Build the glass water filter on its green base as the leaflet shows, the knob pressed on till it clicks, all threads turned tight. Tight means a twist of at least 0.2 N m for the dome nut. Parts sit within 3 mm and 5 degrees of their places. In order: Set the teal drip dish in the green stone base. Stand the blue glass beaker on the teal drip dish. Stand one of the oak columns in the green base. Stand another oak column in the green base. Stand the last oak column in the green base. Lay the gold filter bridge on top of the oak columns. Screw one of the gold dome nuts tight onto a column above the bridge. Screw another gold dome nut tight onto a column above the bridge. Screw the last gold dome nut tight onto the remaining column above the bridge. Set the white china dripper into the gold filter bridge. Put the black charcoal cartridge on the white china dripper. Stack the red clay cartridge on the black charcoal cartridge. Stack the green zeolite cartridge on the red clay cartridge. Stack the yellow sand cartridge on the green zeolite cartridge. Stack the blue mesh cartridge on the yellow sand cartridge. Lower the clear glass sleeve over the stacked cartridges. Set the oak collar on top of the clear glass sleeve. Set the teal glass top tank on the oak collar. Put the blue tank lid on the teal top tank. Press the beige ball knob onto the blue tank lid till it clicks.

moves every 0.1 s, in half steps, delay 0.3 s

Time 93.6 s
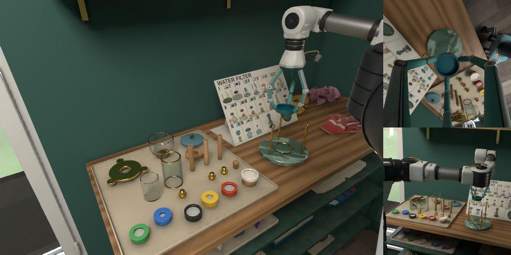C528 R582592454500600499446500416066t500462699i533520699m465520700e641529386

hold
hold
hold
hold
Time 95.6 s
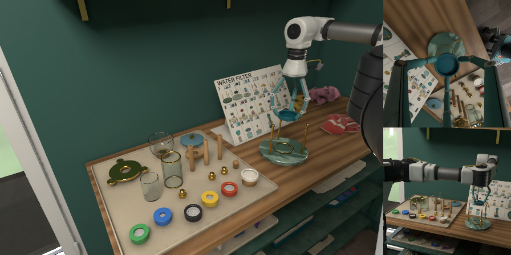C528 R585599455500600500446500416066t500462699i533520699m465520700e641530385

R498500506
hold
R498500503
hold
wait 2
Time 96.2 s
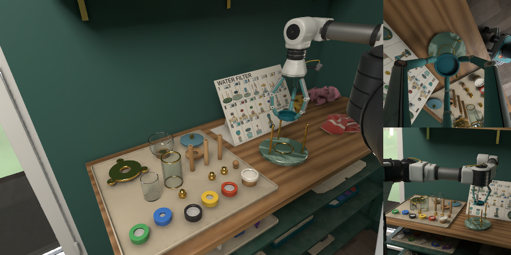C528 R584599456500600500446500416066t500462699i533520699m465520700e641530386

hold
Rt499510499i486491497m516492497
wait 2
R500518497
R500542497
R500568497e499524502
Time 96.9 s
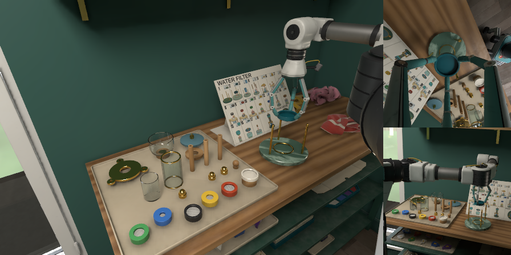C528 R584599456500600500446500416066t500461699i533519699m465520700e641530386

R500586497e495532504
R500596497i486493497m516491496e494536508
R500600497
R498590499502500501500
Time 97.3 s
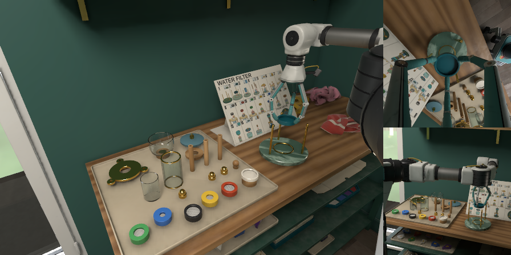C528 R585606456500600500446500416066t500461699i533519699m466520700e641531386

R500580497
R498562496
R497546498m515491497e491520508
R498534499e488520509
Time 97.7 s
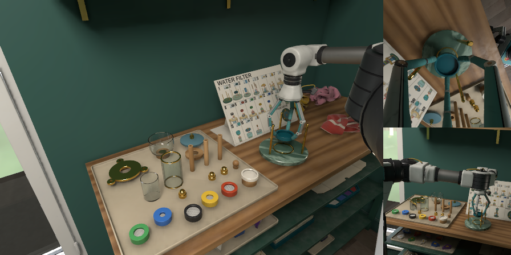C528 R585623456500600500446500416066t500461699i534519699m466520699e640536386

R498526499e492516507
R498512499e491508508
Re492510507
hold
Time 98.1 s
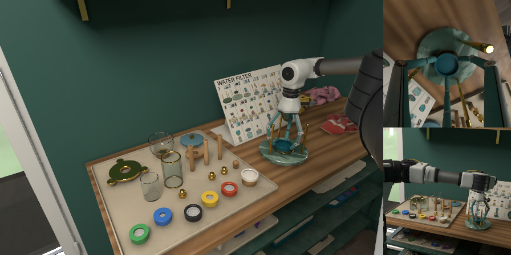C528 R585633456500600500446500416066t500461699i534519699m466520699e639539387

hold
hold
Rt500508499i489495498m511493498
Rt500503500i496498500m504498500
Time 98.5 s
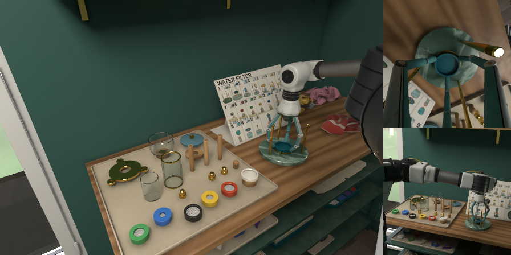C528 R585635456500600500446500416066t500461699i534519699m466520699e639540387

Rt500499500i501500500m499500500
Rt500499500i501501500m499501500
Rt500498500i501501500m498501500
Rt500498500i502501500m498501500
Rt500494500i505503500m495502500
Rt500494500i505503500m496502500
Rm497502500
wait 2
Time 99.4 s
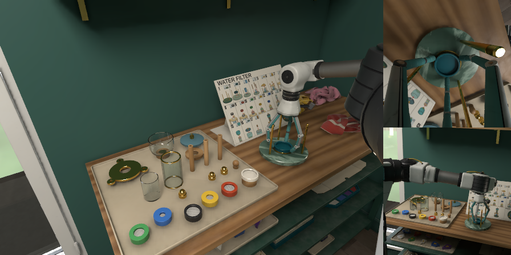C528 R585635456500600500446500416074t500457699i537521699m462522699e639540387

Rm499500500
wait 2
R500472497500498500500t500505500i496498500m504498500
R500444497500496500500
R498410496500494500500t500505500i496498500m504498500
R498388496500490500500t500504500i495497500m505497500e504476501
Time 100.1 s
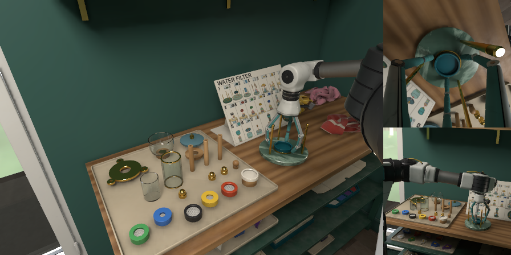C528 R585635456500600500446500416082t500453699i541523699m459523699e639540387

R492374494500488500500t500501500i498499500m501499500
R484370491500488500500
R468376483498488499500i501501500e490470513
R447386474498486499500e479478525
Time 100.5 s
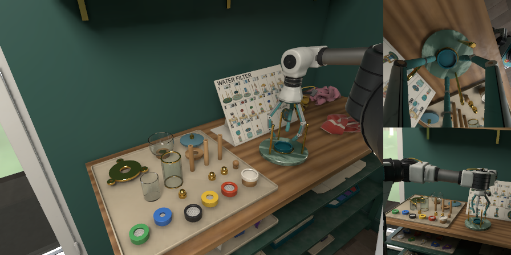C528 R585622456500600500449500414071t500459699i536521699m464521699e641536386

R422408464498486499500e471484533
R402432455500486500500e463488540
R386460448500488500500e455494547
R382480445500488500500e451498549
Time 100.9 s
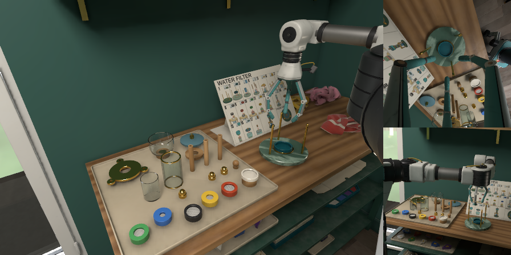C528 R578598453500600500457500410070t500459699i536521699m464521699e640530386

R380498446500488500500e448504551
R380508444500488500500
R379512445499486502500
R380514444499486502500
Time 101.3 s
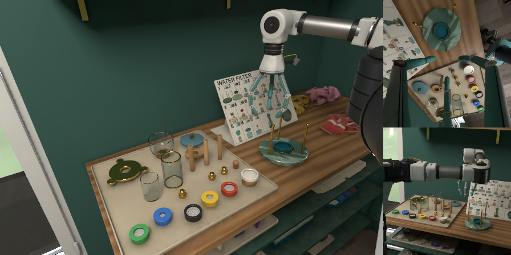C528 R559592444500600501464501407070t500459699i536521699m464521699e634529393

R380514444499488502500
R380512444500488500500
R380512444500488500500
R380512444500486500500
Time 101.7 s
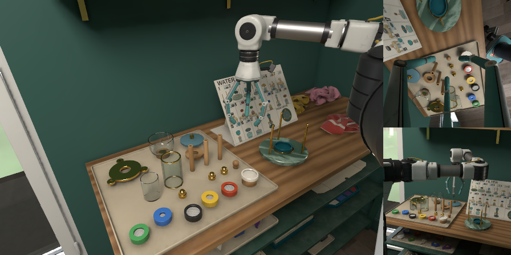C528 R538594435500600500471500404070t500459699i536521699m464521699e623529402

R383514443499486502500
R383512443499486502500
R382512445499488502500
R380512444500488500500
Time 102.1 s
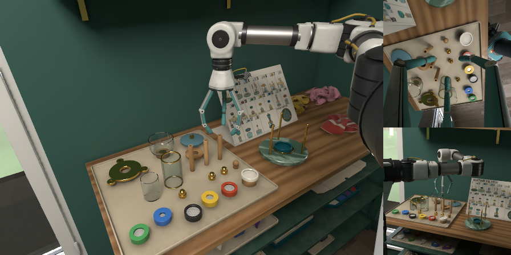C528 R516597426500600500479500402070t500459699i536521699m464521699e607528412

R381512442502488501500
R383512443502488501500e383506517
R383510443500486503500
R383510443500486503500
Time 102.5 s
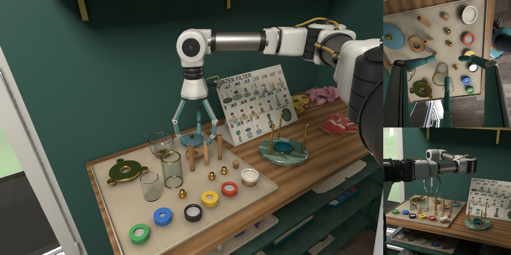C528 R495600416501600500487500401070t500459699i536521699m464521699e586530419

R384516444500486500500
R390522446500488500500
R411540456502490501500
R437554468500490503500
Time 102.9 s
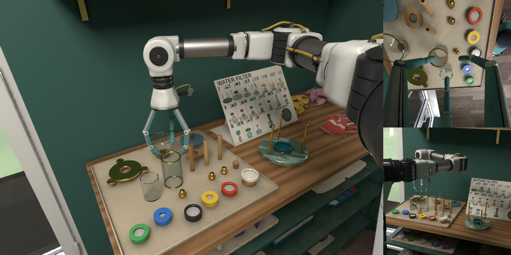C528 R474602407500600500495500400070t500459699i536521699m464521699e564531421

R467556481
R489546492
R498526496502498501500
hold
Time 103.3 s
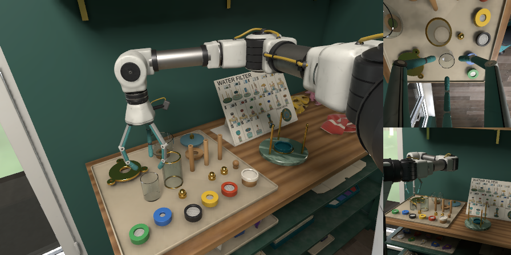C528 R459610400500600500502500400070t500459699i536521699m464521699e546533419

hold
hold
R501498498
hold
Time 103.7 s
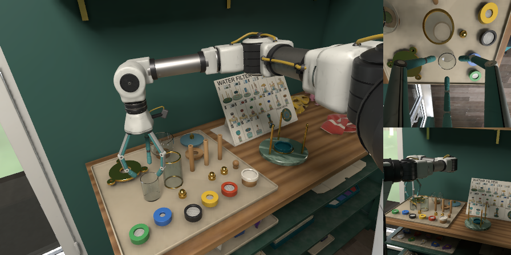C528 R458615400500600500503500400070t500459699i536521699m464521699e544535418

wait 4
R504496495
R505496496
hold
hold
hold
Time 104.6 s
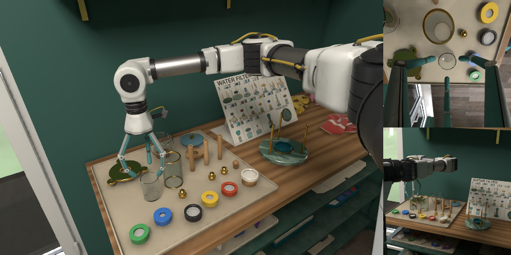C528 R458615400500600500503500400070t500459699i536521699m464521699e545535418

R501520498
R501542498t500503500i498498500m502499500e498510499
R501552498t500505500i496497500m504498500e498512499
R500544497t500505500m504498500
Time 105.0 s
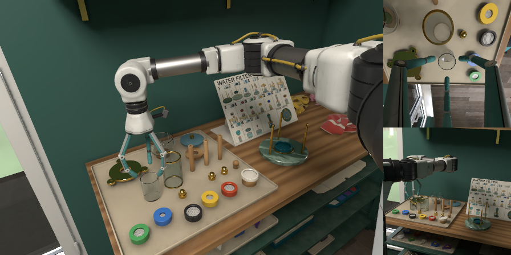C528 R458615400500600500503500400070t500459699i536521699m464521699e545535418

R502528497t500505500i496498500m504498500
Rt500505500i496498500m504498500
Rt500505500i496498500m504498500
Rt500501500i496498500m504498500
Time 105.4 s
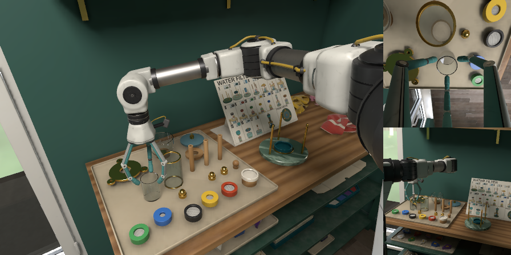C528 R458624400500600500503500400061t500464699i532518699m467519699e544537418

Rt500499500i496498500m499500500
Rt500504499i495497499m505497499
Rt500510498i491495498m510494498
R500494497t500513497i487492496m516491496
R500472497500498500500i487492496
R500442497500496500500
R502408497500494500500
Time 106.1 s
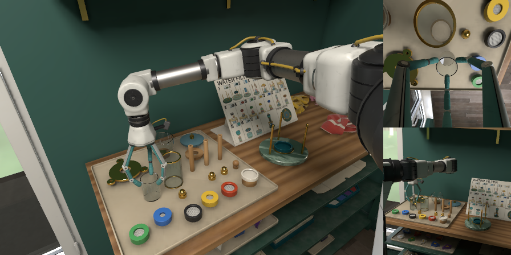C528 R458625400500600500503500400054t500468699i528516700m470518699e544538418

R507384498500492500500m514490497
R513370502500492500500
R522366507500492500500
R542374514500492500500
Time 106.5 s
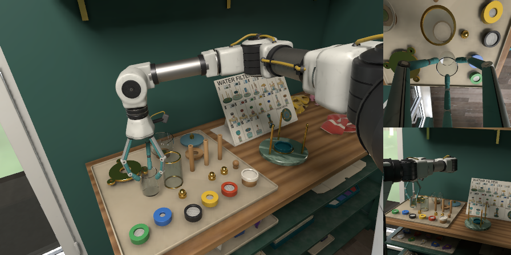C528 R458617400500600500505500400053t500469699i527516699m471518699e545535418

R561384522500490500500
R582404534500490500500
R599422541500490497500
R610444547500492497500
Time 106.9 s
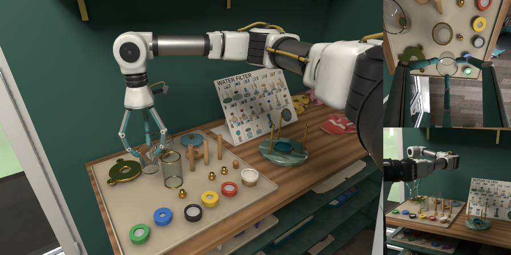C528 R461594401499600500510500400053t500468699i527516699m471517699e549529419

R617462550500492497500
R620474549500492500500
R623480549500490500500
R623482549500490500500
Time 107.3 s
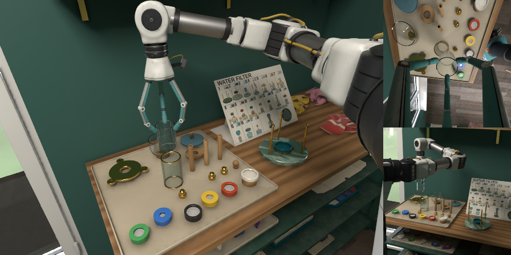C528 R477580408500600500516500401053t500468699i527516699m471517700e563527421

R622484550501490498500
R622484550501492498500e610512472
R622484550501492498500e605518469
R622484550500492500500
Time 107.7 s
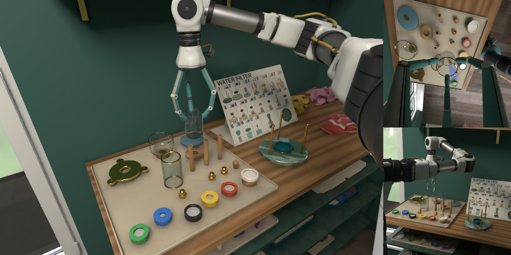C528 R498577418499600500521500402053t500468699i527516699m471517700e585528419

R622486550498492499500e598506455
R624486552500492497500e597482450
R624484552501490498500e596462444
R622482550501490498500e592446439
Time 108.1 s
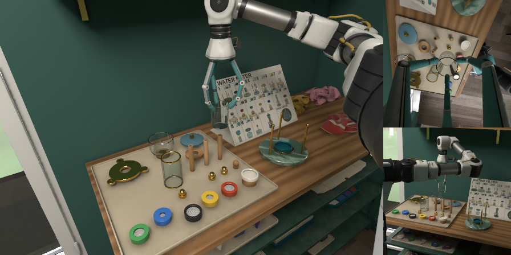C528 R520574427499600500526500404053t500468699i527516699m471517700e604530413

R622480550501490498500e586432434
R622484550501492498500i488491497m514490496e574426433
R622486550503492500500e564428433
R619496551502492501500e554444438
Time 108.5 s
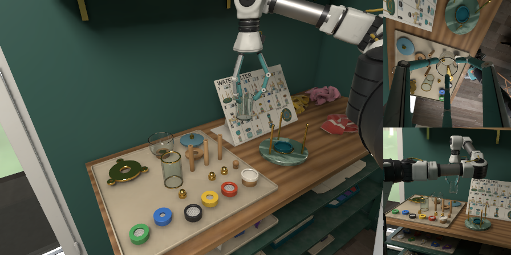C528 R542572437500600499532500405053t500468699i527516699m471517700e621525404

R617512550502492501500
R610540547500492500500
R596564541501490498500
R575592533501490498500
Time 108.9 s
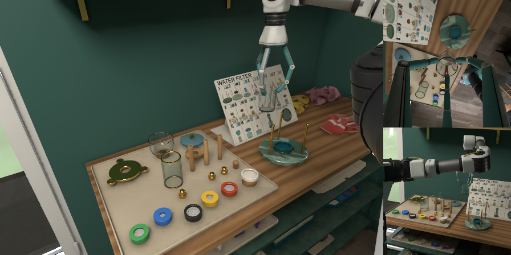C528 R563571446500600500537500407052t500468699i528516699m471517699e633513392

R553610522501490498500e515538494
R529622511501492498500
R512626504502492501500
R503616500502492501500
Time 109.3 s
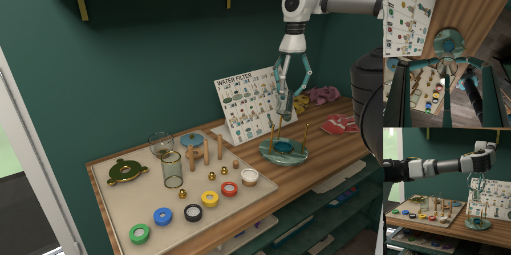C528 R581581454500600500542500409052t500468699i528516699m471517699e639513385

R498600496500492500500e492534514
R497576498e492532514
R497552498
R498528499
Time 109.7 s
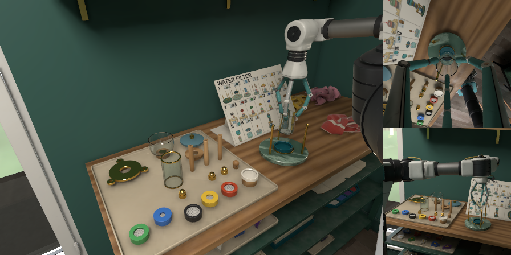C528 R585603456500600500546500411052t500468699i528516699m471517699e640519385

hold
hold
hold
hold
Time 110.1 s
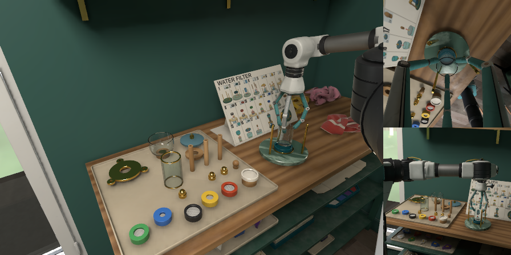C528 R585615456500600500548500413052t500468699i528516699m471517699e640523387

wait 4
R497498498
hold
hold
R497498498t500510498m513489496
hold
R495502496
R497506498
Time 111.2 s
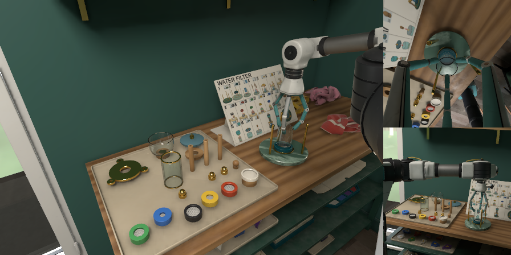C528 R585615456500600500548500412052t500468699i528516699m471517699e640523387

R498508496
R500510497
R500510497
R498510499
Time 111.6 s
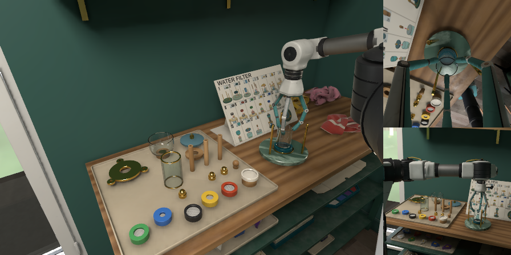C528 R584616456500600500548500412053t500468699i527515699m470516699e639523387

R498510499
R497510498
R498506496
R500502497
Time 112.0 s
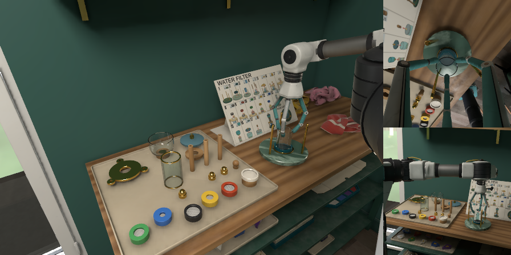C528 R585619456500600500548500412053t500468699i527515699m470516699e639524387

hold
hold
hold
Rt500508499i491493498m510493498
Rt500503499i497498499m503498499
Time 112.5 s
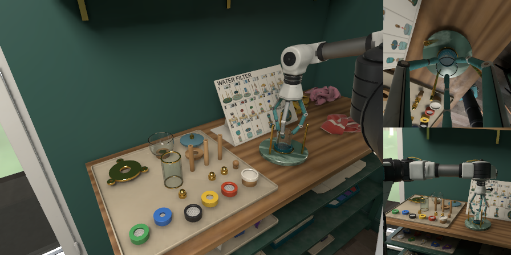C528 R585620456500600500548500413053t500468699i527515699m470516699e639524388

Rt500499500i501500500m499500500
Rt500499500i501501500m499501500
Rt500498500i502501500m499501500
Rt500498500i502501500m498501500
Rt500494500i506503500m495503500
Ri506504500
Rm498502500
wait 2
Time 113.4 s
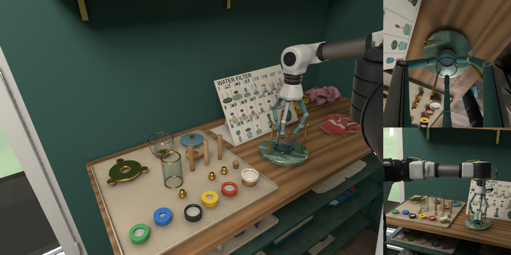C528 R585620456500600500548500412061t500463699i531517699m467519699e639524388

hold
R498476496t500505500i495497500m504497500
R497450498t500511500i490495500m509494500
R488418496500496500500t500511500i490494500m510494500e497484500
R475400494500494500500t500511500i490494500m510494500e495484504
